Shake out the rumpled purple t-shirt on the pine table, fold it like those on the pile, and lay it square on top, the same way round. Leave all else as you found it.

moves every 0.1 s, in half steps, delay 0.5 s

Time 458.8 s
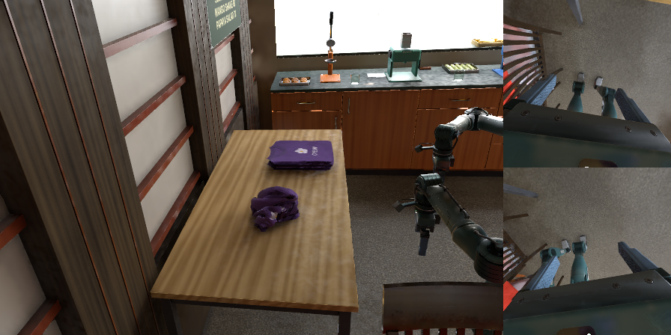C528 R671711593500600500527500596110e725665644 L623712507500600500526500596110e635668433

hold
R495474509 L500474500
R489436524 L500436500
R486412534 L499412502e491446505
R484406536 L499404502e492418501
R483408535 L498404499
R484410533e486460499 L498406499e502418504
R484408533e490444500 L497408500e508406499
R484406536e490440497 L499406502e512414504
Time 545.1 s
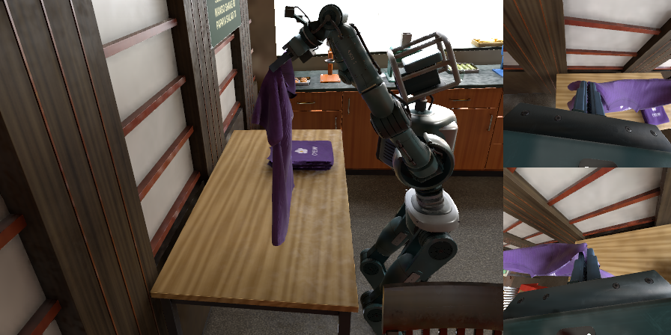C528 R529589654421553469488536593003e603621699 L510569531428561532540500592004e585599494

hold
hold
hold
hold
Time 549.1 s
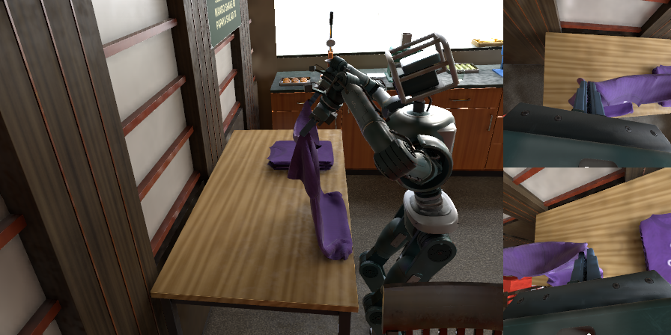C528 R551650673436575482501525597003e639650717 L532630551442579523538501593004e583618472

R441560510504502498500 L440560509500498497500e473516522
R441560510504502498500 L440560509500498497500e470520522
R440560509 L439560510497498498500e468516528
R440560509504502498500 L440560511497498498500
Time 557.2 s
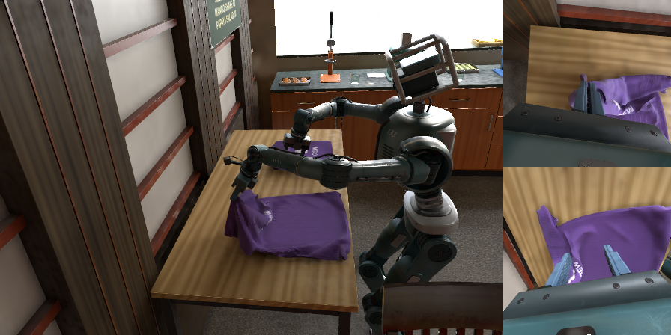C528 R531704642477597500597523499060e593661698 L470694560451587512532504595004e552641503

R511500483497512498500
R524500466492526494500
R528500458491532493500
R527500460491532493500
R525500461491530493500
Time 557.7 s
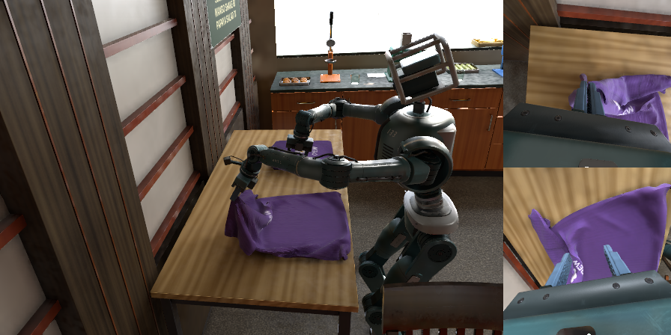C528 R534704638480598499597520487060e591662696 L470694560451587513532504595004e552641503

R527500460491532493500
R527506450494534495500
R526514444495534496500
R526518441497534495500
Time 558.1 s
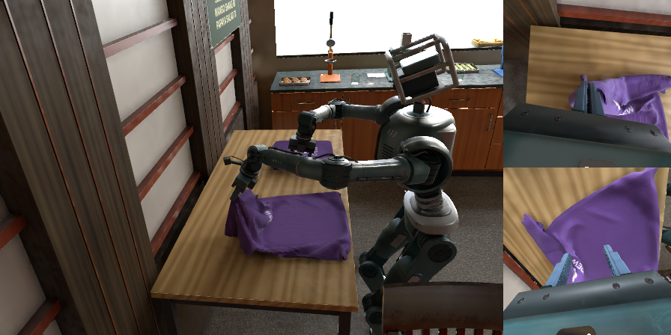C528 R538704632483598497594516470060e589663694 L470694560451587513532504595004e552641503

R526518441497534495500
R526518441497534498500
R526518441497534498500
R526518441495536496500
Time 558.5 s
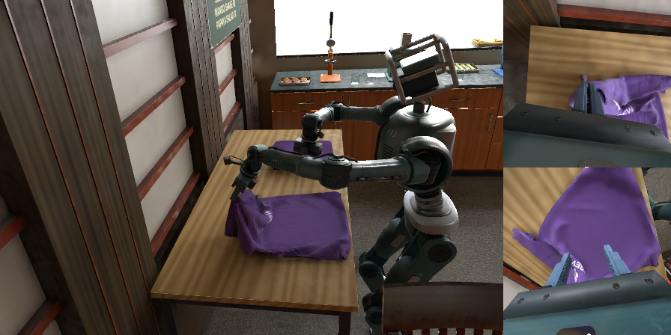C528 R544704623487599495584508447060e585664690 L470693560451587512532504595004e552641503

R526518441495536496500
R524518440495534496500
R525516439495534496500
R526516441495536496500
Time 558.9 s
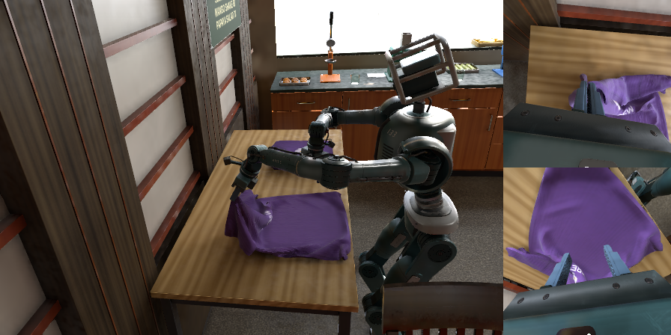C528 R550708610489599495568504427060e579668681 L469694560451587512532504595004e552641503

R526518441495536496500
R526518441495534496500e487502449
R526516441497534498500e485492450
R526516441497534498500
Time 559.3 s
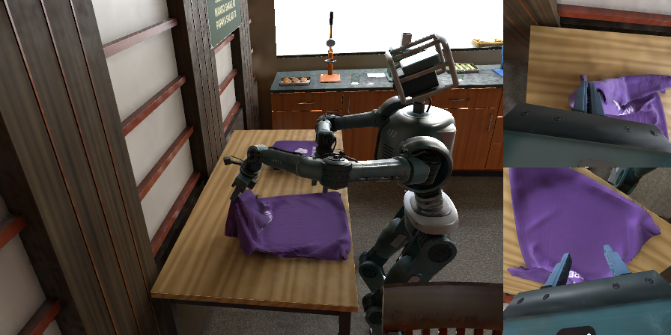C528 R555712596491599495546500411060e574672670 L470694560451587512532504595004e552641503

R527518440495534496500
R527518440495536496500
R523516445495532496500
R513510467497520498500
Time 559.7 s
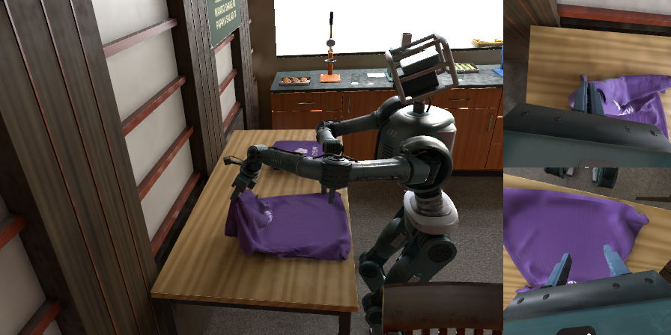C528 R561716583492600494521496402060e571675659 L469693560451587512532504595004e552641503

R504502488
hold
hold
R494502495 L487484500500498503500
